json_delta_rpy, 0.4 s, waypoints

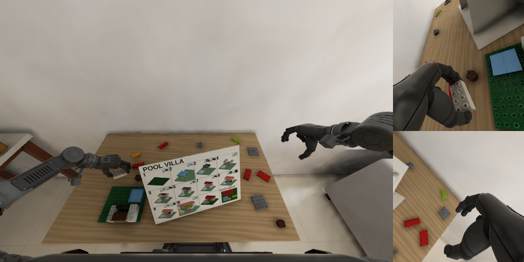R 367 -372 313, 0 0 -100, 97 26 0, 68, tips 15 5 124, 23 89 125, 6 89 125, -10 40 66, -21 39 59. L 374 397 79, 0 0 -100, -39 92 0, 58, tips 15 -10 124, 24 -83 125, 6 -83 125, -10 -42 56, -22 -41 51. Base. Head 0 47. Camera 71 -1 724, 68 0 -73, 0 -100 0

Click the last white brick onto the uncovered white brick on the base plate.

{"right": {"position": {"x": -0.5, "y": 0.7, "z": 0.4}, "rotation": {"roll": 0.0, "pitch": -0.1, "yaw": 0.0}, "thumb": {"thumb_x": 0.0, "thumb_y": 0.3, "thumb_z": 0.0}, "middle": {"middle_x": 0.0, "middle_y": 0.1, "middle_z": 0.0}, "ring": {"ring_x": -0.1, "ring_y": 0.5, "ring_z": -0.5}, "little": {"little_x": 0.6, "little_y": 0.2, "little_z": -0.8}}, "left": {"position": {"x": -0.3, "y": 0.6, "z": -0.1}, "grip": 0.45, "thumb": {"thumb_x": 1.0, "thumb_y": -21.0, "thumb_z": -2.9}, "index": {"index_x": -0.9, "index_y": 10.1, "index_z": -0.7}, "middle": {"middle_x": -0.1, "middle_y": 11.2, "middle_z": -2.6}, "ring": {"ring_x": -0.2, "ring_y": -0.2, "ring_z": -0.2}, "little": {"little_x": 0.7, "little_y": 0.8, "little_z": 0.8}}, "base": {"forward": -0.6, "left": -1.1, "turn_left": 9.8}}
